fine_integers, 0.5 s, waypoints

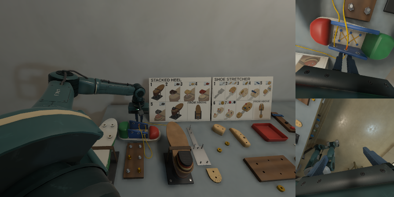R 268 -398 401, 0 0 -100, 0 -100 0, 110. L 429 441 81, 0 1 -100, -66 75 1, 14. Base. Head 43 34. Camera 94 60 587, 60 56 -56, 68 -73 0
26840,-39835,40064,31414,0,-2,11000,42871,44082,8145,11126,-29365,-96,1436,0,0,0,7490,5998

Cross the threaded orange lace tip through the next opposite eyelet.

26834,-39845,40044,31416,0,0,11000,42833,43965,7123,11130,-29396,-71,36,0,0,0,7487,5997
